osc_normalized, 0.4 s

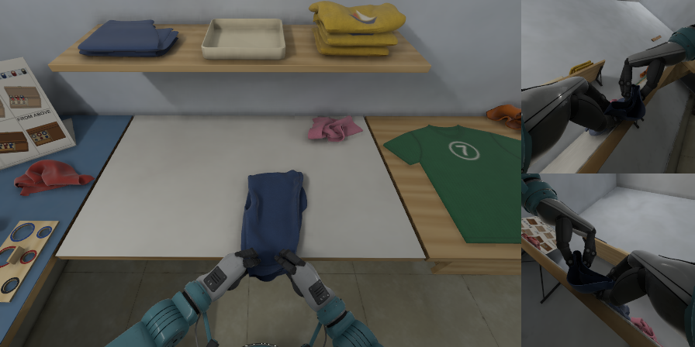R 352 -51 21, 73 50 -47, 39 27 88, 1, tips 16 33 125, 22 49 125, 7 49 126. L 345 16 26, 52 -53 -67, -48 47 -74, 1, tips 17 -34 125, 23 -49 125, 8 -50 127. Base. Head 0 50. Camera 130 0 606, 65 0 -76, 0 -100 0

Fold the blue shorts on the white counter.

[0.000, 0.000, 0.024, 0.000, 0.014, 0.014, 1.00, 0.000, 0.000, 0.000, 0.000, 0.000, 0.000, 0.000, 0.000, 0.000, -0.001, 0.001, 0.018, 0.014, 0.014, 0.000, 1.00, 0.000, 0.000, 0.000, 0.000, 0.000, 0.000, 0.000, 0.000, 0.000, 0.000, 0.000, 0.000, 0.000, 0.000]
